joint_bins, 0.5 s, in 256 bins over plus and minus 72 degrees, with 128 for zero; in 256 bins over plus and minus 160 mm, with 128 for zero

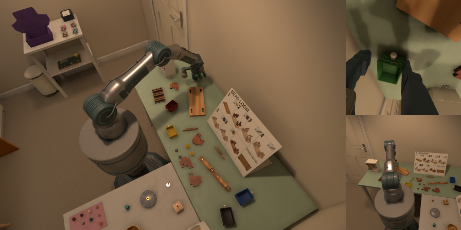R joints 9 71 65 29 36 -79, 770 -45 26, 24 25 -94, -74 68 -1, 72. Torso joints 264. Base. Camera -147 -691 1164, 39 41 -82, 61 -78 -10

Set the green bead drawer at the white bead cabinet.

128 125 129 127 129 129 130 128 128 128 128
